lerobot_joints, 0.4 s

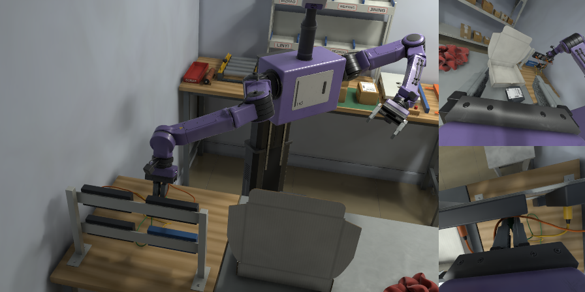R joints 106 27 -81 81 -114 82 -89, 303 -770 243, 23 -21 -95, -68 -73 -1, 12. L joints 139 61 38 129 30 -18 97, 461 53 397, 31 -92 -25, -87 -38 32, 94. Torso joints 831. Base. Camera 1414 -1248 1222, -72 45 -53, 51 86 4
{"right_j1.pos": 106.1, "right_j2.pos": 26.6, "right_j3.pos": -81.0, "right_j4.pos": 80.7, "right_j5.pos": -113.6, "right_j6.pos": 81.6, "right_j7.pos": -89.5, "right_grip.pos": 13, "left_j1.pos": 138.8, "left_j2.pos": 61.0, "left_j3.pos": 38.1, "left_j4.pos": 128.8, "left_j5.pos": 29.9, "left_j6.pos": -18.0, "left_j7.pos": 96.8, "left_grip.pos": 100, "t1.pos": 831.1, "forward.pos": 0.0, "left.pos": 0.0, "turn_left.pos": 0.0}

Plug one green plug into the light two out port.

{"right_j1.pos": 106.3, "right_j2.pos": 26.5, "right_j3.pos": -81.0, "right_j4.pos": 81.1, "right_j5.pos": -113.4, "right_j6.pos": 81.4, "right_j7.pos": -89.7, "right_grip.pos": 36, "left_j1.pos": 138.9, "left_j2.pos": 61.0, "left_j3.pos": 38.0, "left_j4.pos": 128.9, "left_j5.pos": 29.9, "left_j6.pos": -18.1, "left_j7.pos": 96.8, "left_grip.pos": 100, "t1.pos": 831.1, "forward.pos": -0.1, "left.pos": 0.0, "turn_left.pos": 0.0}
